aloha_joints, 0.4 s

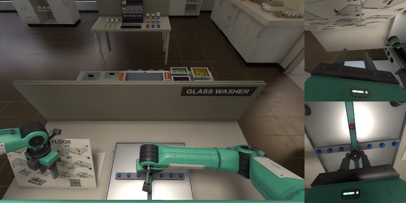R joints 38 18 -86 111 -141 95 85, 329 13 138, 0 0 -100, -7 100 0, 33. L joints 70 82 -105 126 76 -81 28, 299 427 240, -33 10 -94, -31 -95 0, 53. Torso joints 917. Base. Head 0 48. Camera 134 2 867, 67 0 -75, 0 -100 0
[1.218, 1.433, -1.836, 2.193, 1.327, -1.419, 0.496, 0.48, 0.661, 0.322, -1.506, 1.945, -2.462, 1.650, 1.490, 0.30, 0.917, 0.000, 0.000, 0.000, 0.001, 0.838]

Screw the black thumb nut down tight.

[1.218, 1.432, -1.836, 2.190, 1.328, -1.419, 0.495, 0.48, 0.581, 0.314, -1.424, 1.940, -2.516, 1.695, 2.340, 0.00, 0.918, 0.000, 0.000, 0.000, 0.002, 0.839]
